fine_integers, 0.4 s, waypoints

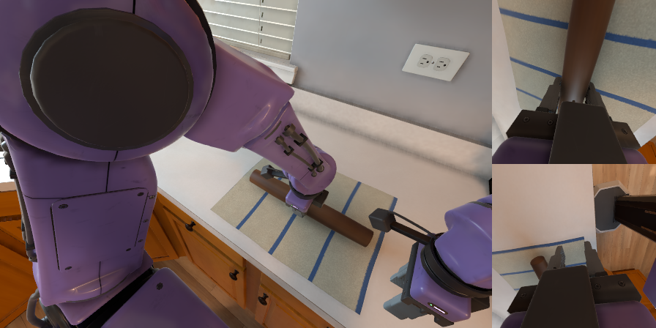R 343 -95 104, 0 0 -100, -100 -1 0, 40. L 462 123 35, 34 0 -94, -94 -1 -34, 48. Base. Camera 115 49 508, 56 43 -71, 61 -79 0
34334,-9511,10371,22308,-22106,64,3951,46219,12276,3540,-20378,20217,-3547,4807,0,0,0

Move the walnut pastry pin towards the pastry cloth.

34321,-9493,10391,22311,-22108,71,3951,45857,12286,2794,-20291,20295,-3595,2453,11,0,3
